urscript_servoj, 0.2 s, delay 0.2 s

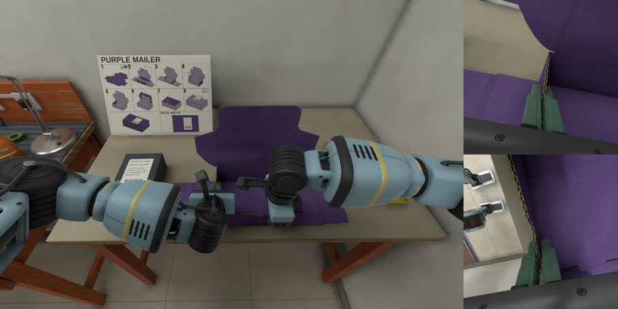R joints 96 32 -92 112 73 -85 -10, 414 -107 50, 0 0 -100, 100 0 0, 5. L joints 94 20 -111 110 6 -86 110, 516 47 48, 84 -1 -54, -1 -100 1, 2. Torso joints 444. Base. Head 0 47. Camera 172 0 557, 68 0 -73, 0 -100 0
servoj([1.6700, 0.5597, -1.6114, 1.9513, 1.2699, -1.4863, -0.1658]) # right
rq_move(243) # right
servoj([1.6439, 0.3426, -1.9450, 1.9243, 0.1078, -1.5054, 1.9228]) # left
rq_move(250) # left
set_torso([0.444])
set_base([0.000, 0.000, 0.0000])
set_head([-0.0001, 0.8189])

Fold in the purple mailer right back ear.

servoj([1.7486, 0.6663, -1.5348, 1.9801, 1.4317, -1.5080, -0.1551]) # right
rq_move(205) # right
servoj([1.6362, 0.3338, -1.9542, 1.9235, 0.0866, -1.5210, 1.9336]) # left
rq_move(255) # left
set_torso([0.442])
set_base([0.000, 0.000, -0.0001])
